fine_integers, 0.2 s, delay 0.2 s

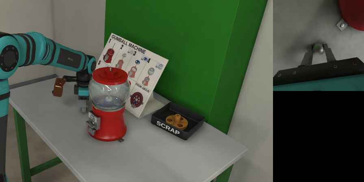R 542 406 15, 0 0 -100, -40 -92 0, 35. Camera 101 -700 776, 48 73 -48, 86 -50 9
54221,40579,1504,-30722,6471,23,3521

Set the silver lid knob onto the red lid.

54233,40600,2561,-30766,6500,56,2312
